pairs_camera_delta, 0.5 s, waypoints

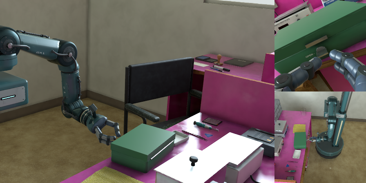R -72 154 1239, 77 40 -50, -64 52 -57, 13, tips 0 -5 120, 10 19 123, -10 26 124. Camera 571, 5 -95 -31

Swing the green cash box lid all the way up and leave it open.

grip=+2 thumb thumb_x=+0 thumb_y=+3 thumb_z=-1 index index_x=+0 index_y=+1 index_z=+0 middle middle_x=+0 middle_y=+10 middle_z=-1
